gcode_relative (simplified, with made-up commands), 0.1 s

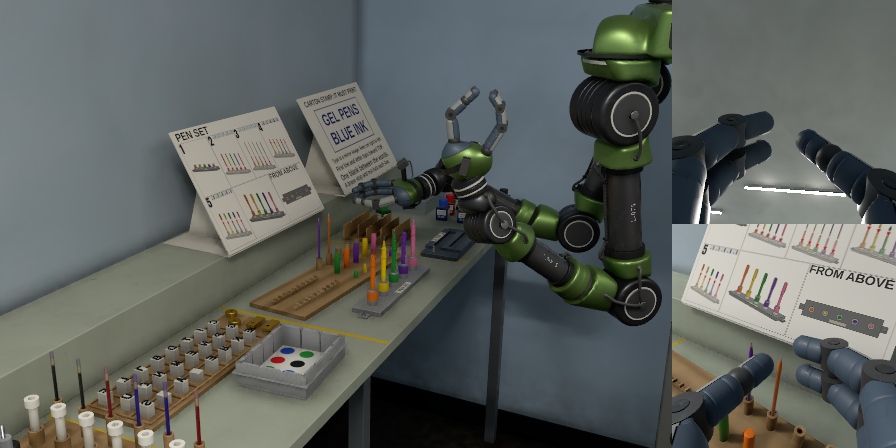R 668 46 1038, 91 40 -13, 42 -88 22, 14, tips 0 -16 146, 12 15 147, -12 15 147. L 277 387 1348, -22 2 98, 95 23 21, 16, tips 0 17 145, 12 -16 146, -12 -16 147. Base. Camera -95 1711 1545, 42 -85 -30, -90 -44 0

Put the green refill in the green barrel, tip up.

T1 G91 G1 X6.3 Y1.0 Z-22.0 A4.2 B0.5 C4.7 S14.4
